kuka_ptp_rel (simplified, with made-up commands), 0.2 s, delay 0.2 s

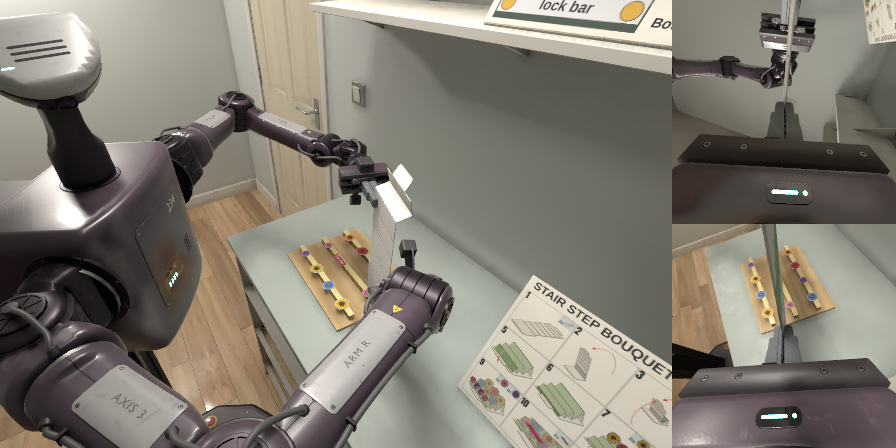R joints 90 35 -94 89 -46 34 57, 513 34 230, -15 75 -64, 98 18 -2, 0. L joints 101 78 -114 111 11 48 89, 500 139 384, 17 -98 1, 98 17 -3, 1. Torso joints 784. Base. Camera 416 -489 787, 0 81 -59, 100 -3 -4

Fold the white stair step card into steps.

R: PTP_REL {A1 0.07, A2 0.10, A3 0.03, A4 0.00, A5 -0.10, A6 0.11, A7 -0.04}
R: GRIP(0.3)
L: PTP_REL {A1 -1.30, A2 -1.27, A3 1.60, A4 -1.86, A5 -0.24, A6 0.47, A7 7.96}
L: GRIP(0.0)
